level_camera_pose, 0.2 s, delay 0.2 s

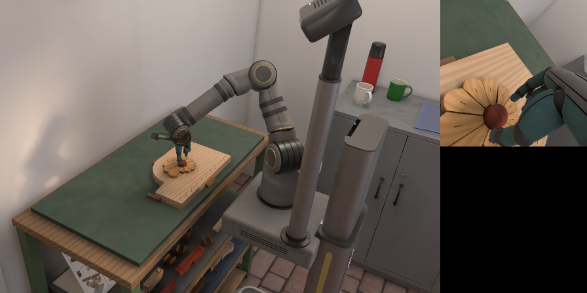R -74 862 1287, -1 100 0, 32 1 95, 30, tips 12 10 105, 12 69 106, 6 37 59. Base. Camera 948, 4 53 85, 100 -7 0
R481716572499600500532501595030t500500500i500500500m500500500 B500500500

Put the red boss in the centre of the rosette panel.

R493698565499600500532501595031i501500499m500500503
